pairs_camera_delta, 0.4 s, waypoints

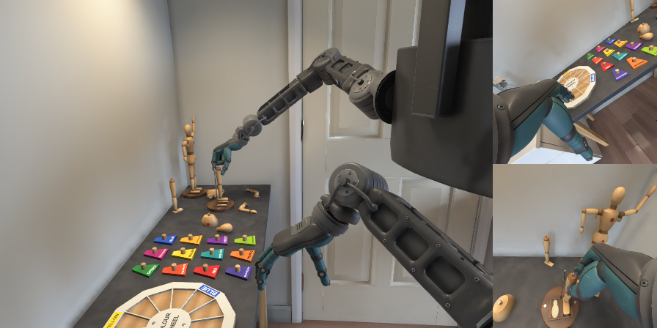R -106 29 1256, -16 99 -4, -85 -12 51, 7, tips 15 31 124, 16 62 125, 7 45 62, -10 43 56. L 91 219 611, 5 95 31, 99 0 -16, 96, tips 15 12 123, 21 -106 124, 4 -106 125, -13 -107 122. Camera 524, -5 -96 -28

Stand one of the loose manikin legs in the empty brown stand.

R: position x=+0 y=+5 z=+3 rotation rx=-0.2 ry=-0.5 rz=-0.7 grip=-7 thumb thumb_x=+1 thumb_y=+11 thumb_z=-3 index index_x=+1 index_y=-11 index_z=-3 middle middle_x=+0 middle_y=+0 middle_z=+0 ring ring_x=+0 ring_y=+0 ring_z=+0 | L: position x=+0 y=+0 z=+0
